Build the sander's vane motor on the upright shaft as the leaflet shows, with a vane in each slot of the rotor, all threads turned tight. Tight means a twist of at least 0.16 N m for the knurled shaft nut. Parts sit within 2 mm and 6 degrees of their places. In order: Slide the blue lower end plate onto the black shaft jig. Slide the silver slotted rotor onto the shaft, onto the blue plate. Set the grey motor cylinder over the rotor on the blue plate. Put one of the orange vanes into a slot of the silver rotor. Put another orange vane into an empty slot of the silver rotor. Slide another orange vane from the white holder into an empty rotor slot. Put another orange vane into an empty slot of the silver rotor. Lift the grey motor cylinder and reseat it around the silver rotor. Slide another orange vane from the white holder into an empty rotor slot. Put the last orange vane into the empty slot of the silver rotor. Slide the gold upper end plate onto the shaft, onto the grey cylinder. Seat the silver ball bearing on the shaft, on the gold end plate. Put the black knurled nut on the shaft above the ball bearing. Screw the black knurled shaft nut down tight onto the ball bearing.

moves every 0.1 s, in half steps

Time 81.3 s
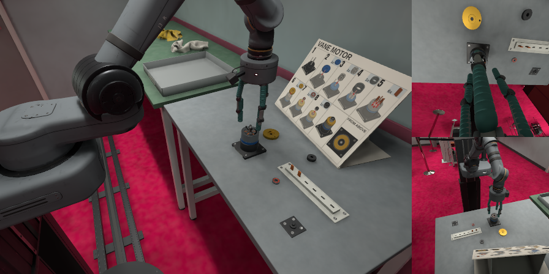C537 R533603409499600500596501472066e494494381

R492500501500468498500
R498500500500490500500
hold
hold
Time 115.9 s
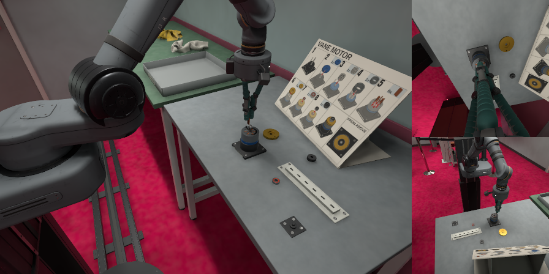C537 R529602413500600500557500582004e493495381

hold
hold
hold
hold
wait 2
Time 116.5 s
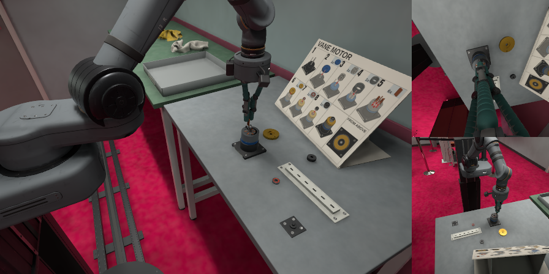C537 R529603413500600500557500582004e493495381

R500504500
R502508498500504500500
R502508498500506500500
R500508498
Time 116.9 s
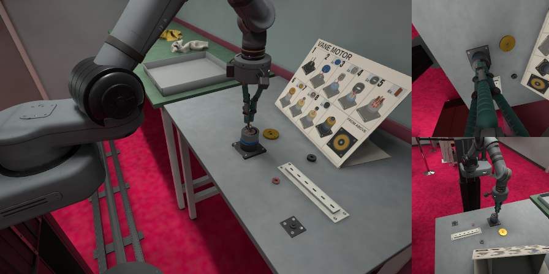C537 R529604413500600500559500581004e493495381

R500510500
R500510500
R500508500
R500508500
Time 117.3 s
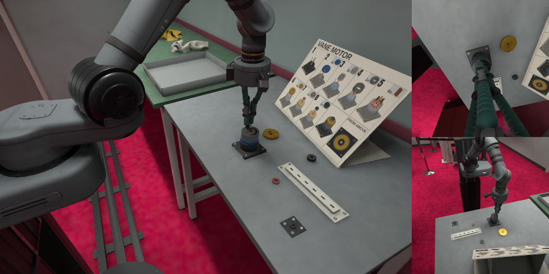C537 R529606413500600500559500580004e494496381

R500510500
R500510500
R500510500
R500508500
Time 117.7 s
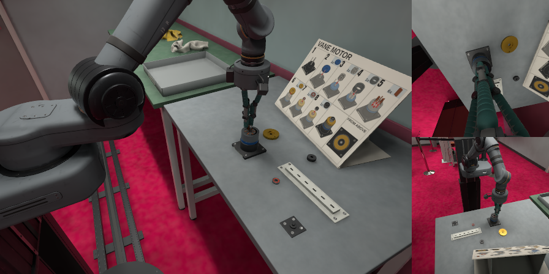C537 R529609413500600500559500580004e495497382

R500506500
hold
hold
hold
R500500500500500500512
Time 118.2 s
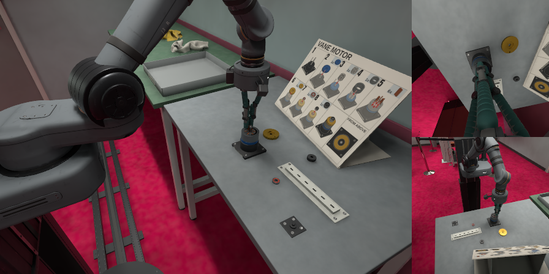C537 R529609413500600501559500580004e495497382

hold
hold
hold
hold
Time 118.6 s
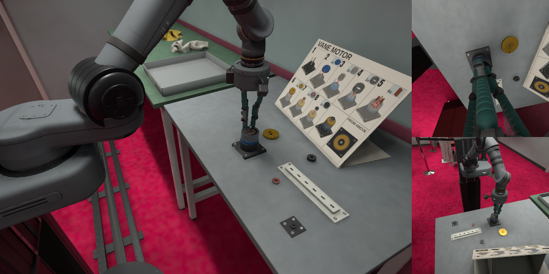C537 R529609413500600501559500580018e495497382

hold
R500494500
R500484500
R500480500
hold
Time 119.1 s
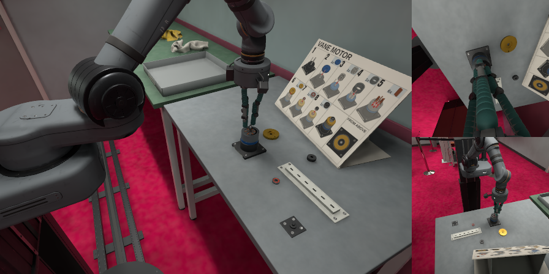C537 R529606413500600501559499580018e494496381

hold
hold
hold
R502484502500500500540
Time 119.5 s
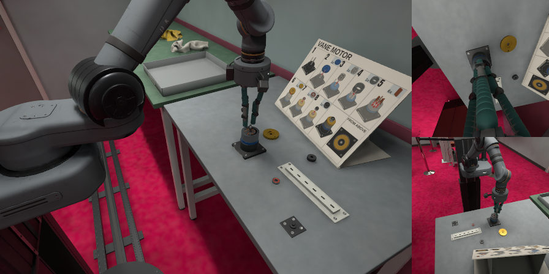C537 R529606413500600501559500580018e494496381

R504468504500500500540
R517464509500500500540
R533470517498500500540
R555496530498500500538
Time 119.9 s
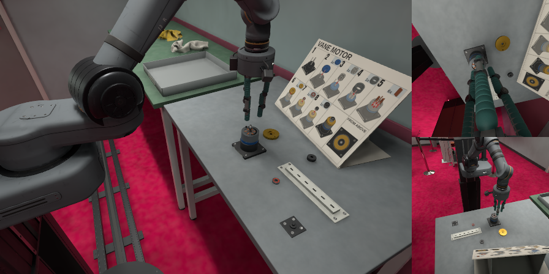C537 R533599415500600500559500580042e494496382

R571524540
R578548542
R571560540
R557568532
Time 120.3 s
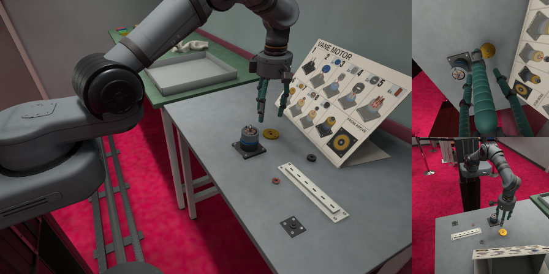C537 R548607423499600499559501580072e505513391

R540570523
R525556512
R512538505
R504518502
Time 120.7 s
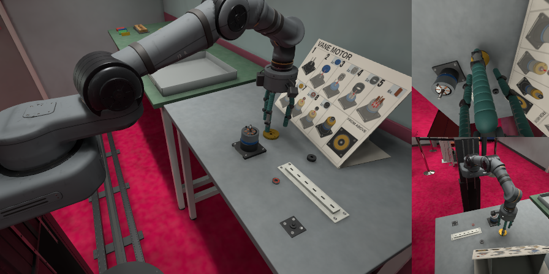C537 R554619426499600499559501580072e509526394

R500506502
hold
hold
R500522502
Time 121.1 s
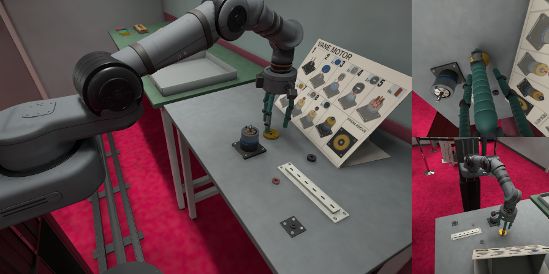C537 R554620427500600500559500581072e509526394

R500542504
R500546504
R500536502
R500518500
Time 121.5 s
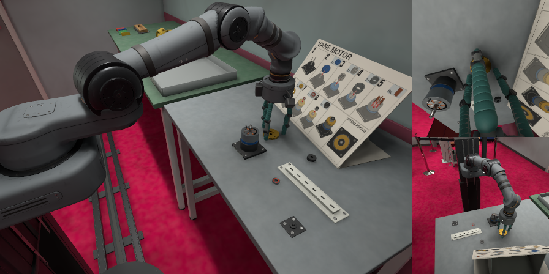C537 R554628427500600500559500580072e510531396

R502504500
hold
hold
R500500500500500500475
hold
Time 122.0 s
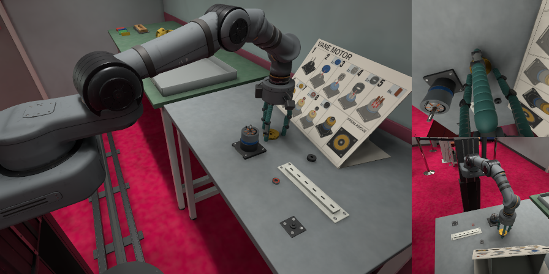C537 R554629427500600500559500580071e510532396

hold
hold
hold
hold
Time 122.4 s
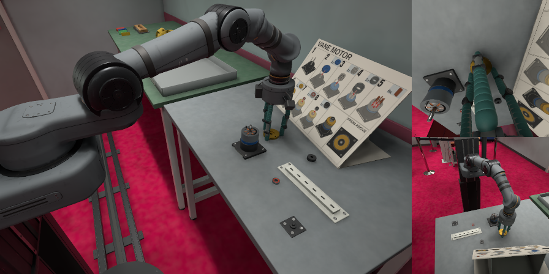C537 R554629427500600500559500580057e510532395

hold
hold
R500490500
R498472500
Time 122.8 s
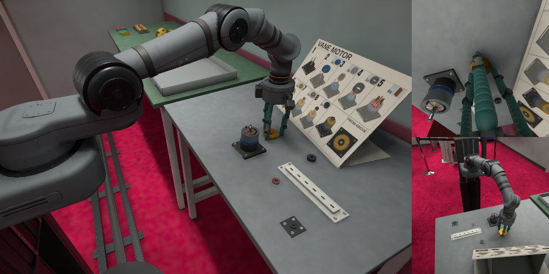C537 R554629427500600500559500580057e510531395

R496454498500508500500
R494448494500522500500
R491452493500536500500
R489456491500548502500
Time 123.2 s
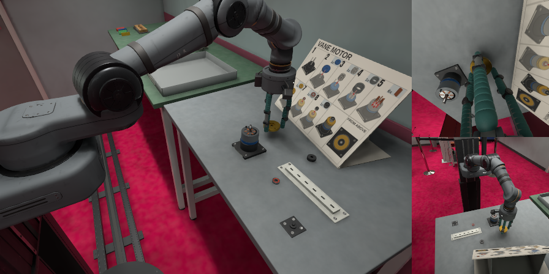C537 R553620427501600500568499573056e508522394

R487460491500558502500
R485462487500566500500
R481464485498574500500
R479466484498578502500
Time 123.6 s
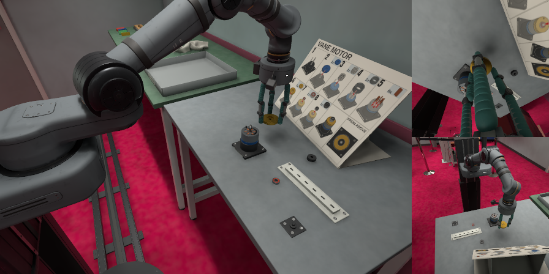C537 R550610424501600500596499528056e505513392

R476468482500582502500
R474470480500586500500
R472474478500588500500
R472476478500590502500
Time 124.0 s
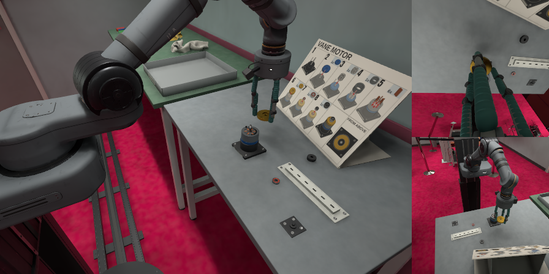C537 R545604420501600500596499473056e500504389

R470478476500590502500
R470480476498590502500
R470482476498590502500
R470486478500588500500
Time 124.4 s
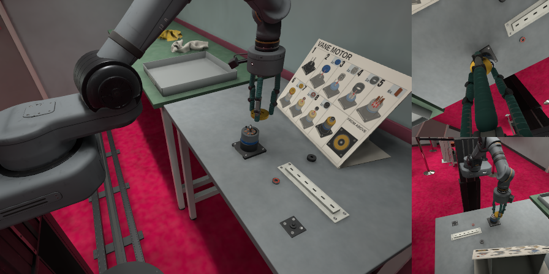C537 R539600415500600500558500418056e495496386

R474490480500584500500
R476494480498580502500
R481498483498576502500
R485504487500572500500
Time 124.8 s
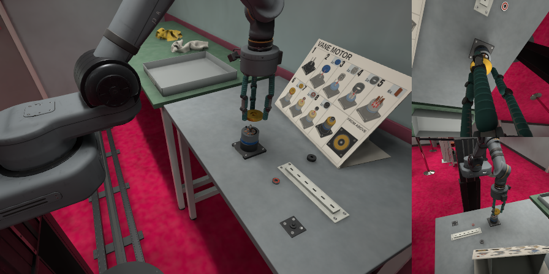C537 R533598410500600500492500400056e491491384

R487510491500564500500
R492514495500556500500
R496518496498542500500
R500520498500526500500
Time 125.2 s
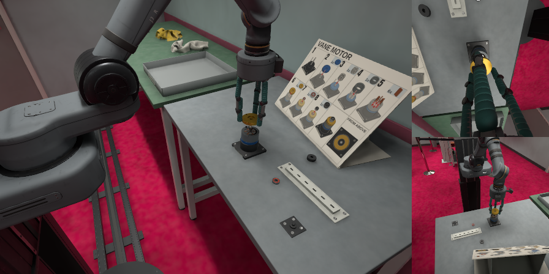C537 R531600409500600500454500411056e490491385

R500516500500512500500
R500508500
hold
hold
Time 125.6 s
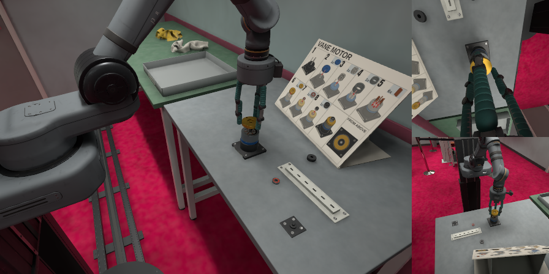C537 R531603409500600500447500415056e491492385

R500498500500502500500
hold
hold
R500500500
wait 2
R500502500
R500506500
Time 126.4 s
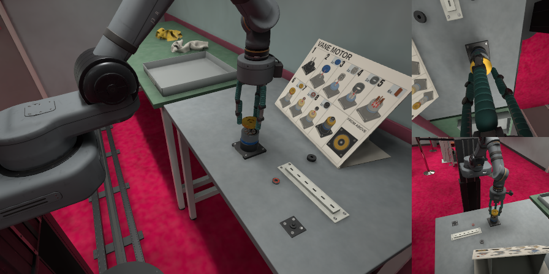C537 R531603409500600500446500416056e491492386

R500510500
R500510500
R500510500
R500510500
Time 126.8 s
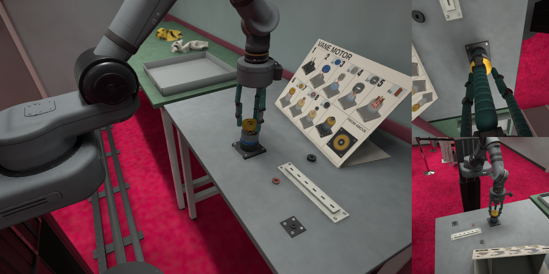C537 R531606409500600500446500416056e492493386

R500510500
R500510500
R500510500
R500508500
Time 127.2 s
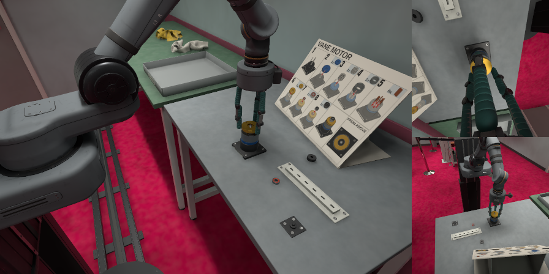C537 R531608409500600500446500416056e493494387

R500508500
R500510500
R500510500
R500510500
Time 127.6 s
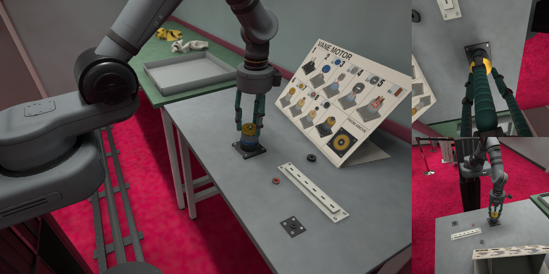C537 R531610409500600500446500416056e494495387

R500508500
R500500500
hold
hold
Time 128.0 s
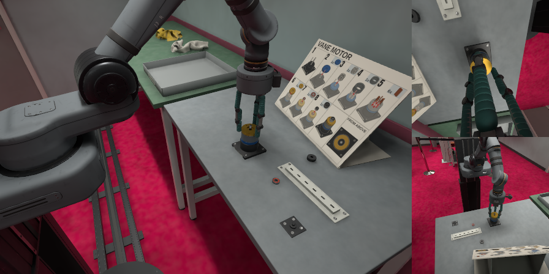C537 R531610409500600500446500416056e494496387

hold
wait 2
R500500500500500500513
hold
hold
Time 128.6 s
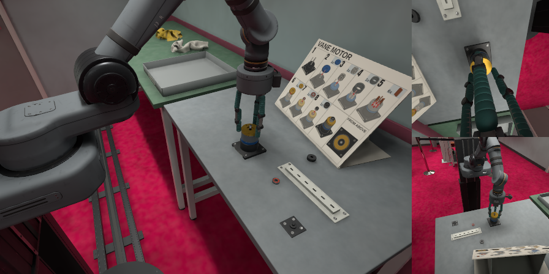C537 R531610409500600500446500416062e494496387

hold
hold
R500488500
R500472500
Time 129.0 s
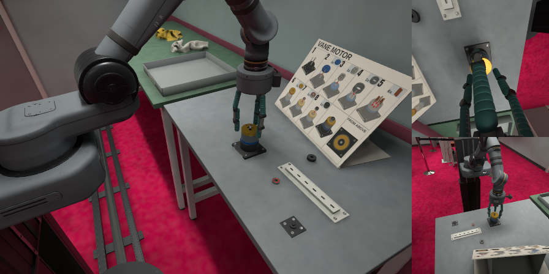C537 R531610409500600500446500416070e494495387

R501458492
R505450482
R515464459
R527488432
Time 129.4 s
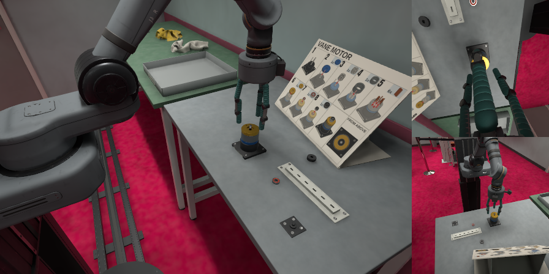C537 R532601406501600500447501415070e491490382

R533514411
R535528405
R533540407
R531546411
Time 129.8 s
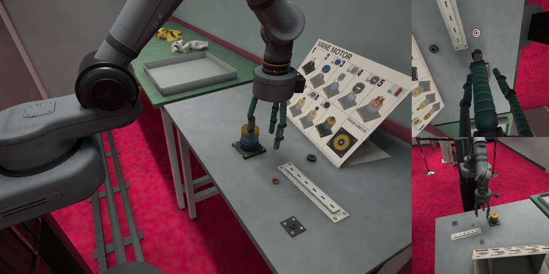C537 R539604387500600500447500416070e498492371

R528554422
R523560436
R515554461
R507540481
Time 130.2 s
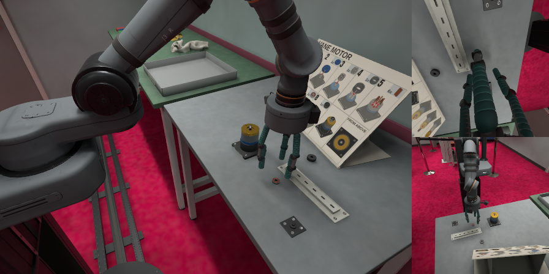C537 R545618371499600500446500416070e507499363

R502522496
R500508500
hold
hold
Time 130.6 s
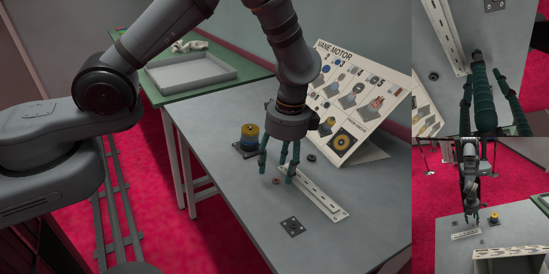C537 R545621370500600500446500416070e509501363

R502520500500500500466
R502538500
R504542500
R502532500
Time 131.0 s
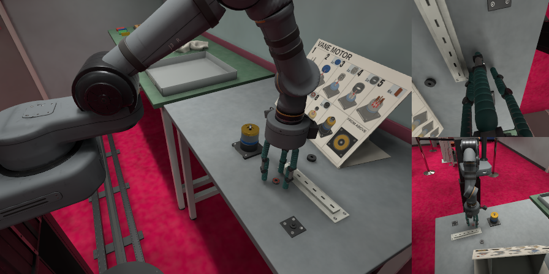C537 R546628370500600500446500416051e512505363

R500518500
hold
hold
hold
R500500500500500500475
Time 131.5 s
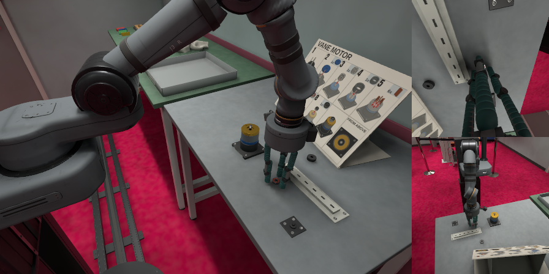C537 R546629370500600500446500416036e513507364

hold
hold
hold
hold
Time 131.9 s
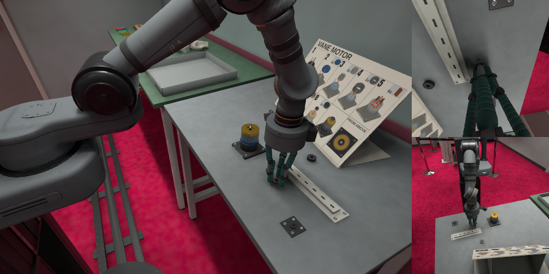C537 R546629370500600500446500416021e513507364

hold
hold
hold
R498490500
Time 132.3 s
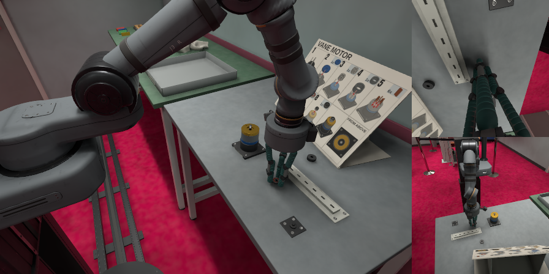C537 R546629370500600500446500416020e513507364

R498474500
R497452508500494500500
R492430523500488500500
R483420541500478500500
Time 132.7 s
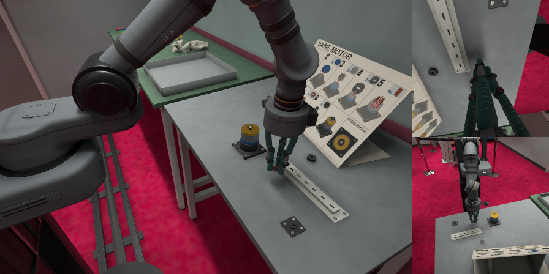C537 R545619372501600500450501413020e507500364

R475422562500464500500
R470432579498456502500
R467444589498450502500
R465456595500448502500
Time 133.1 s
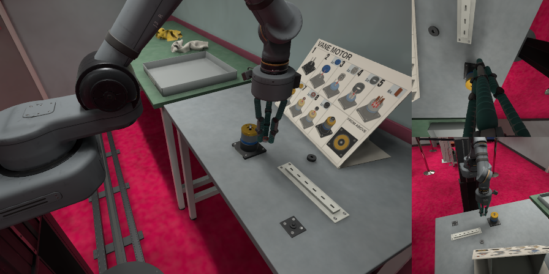C537 R538603391501600500484500401020e497491372

R464464597500448502500
R467478587500452500500
R476496570500456500500
R483512543502468502500
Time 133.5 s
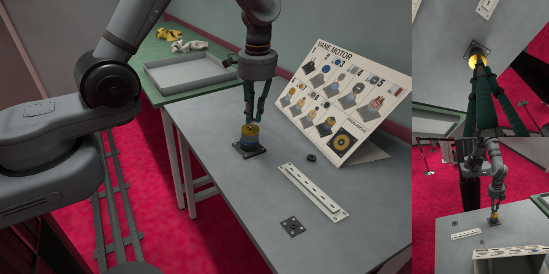C537 R531600408501600499519499402020e491490382

R493522519502482502500
R500522502
hold
R500502500
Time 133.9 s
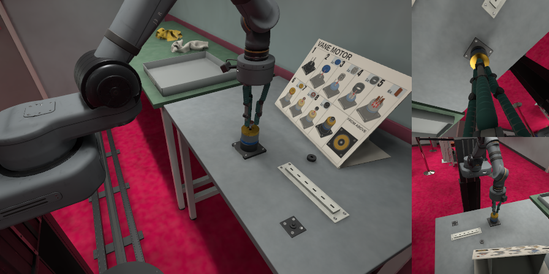C537 R531603409500600500524500403020e492492384

hold
hold
hold
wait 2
R500502500500494500500
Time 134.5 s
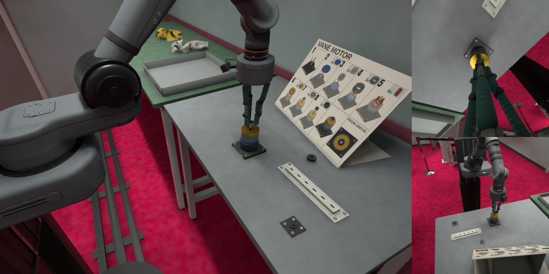C537 R531603409500600500523500403020e492492384

R502504500500486500500
R504506500500466500500
R502508500500440500500
R500508500500424500500
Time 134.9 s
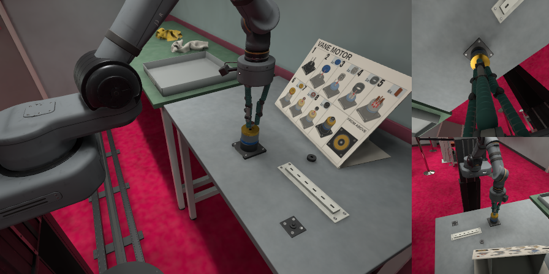C537 R531604409500600500548500412020e493493384

R500506498500420500500
R500506500500438500500
R500508500500470500500
R500510500
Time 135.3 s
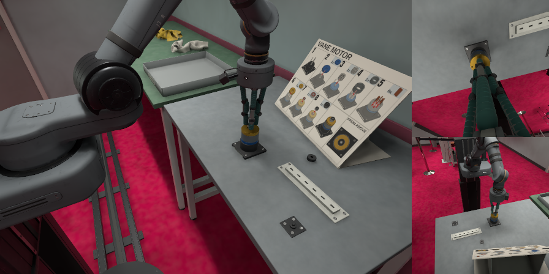C537 R531606409500600500581500441020e494494383

R500510500
R500508500
R500508500
R500508500
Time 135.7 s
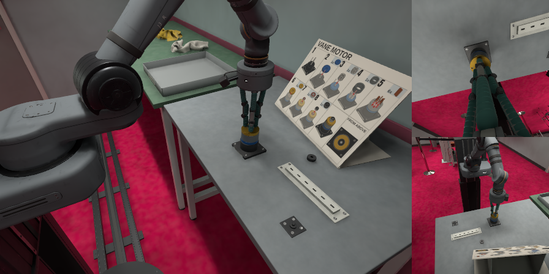C537 R531608409500600500581500441020e494495384

hold
hold
R500500500
hold
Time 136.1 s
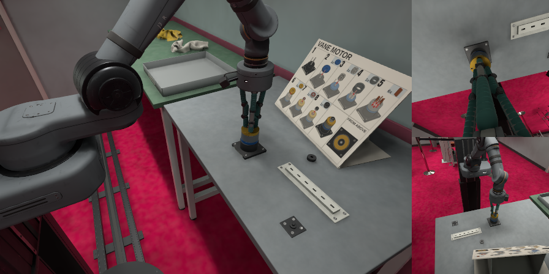C537 R531608409500600500581500441020e494495384

hold
hold
R500500500500500500540
R500500500500500500540
R500500500500500500540
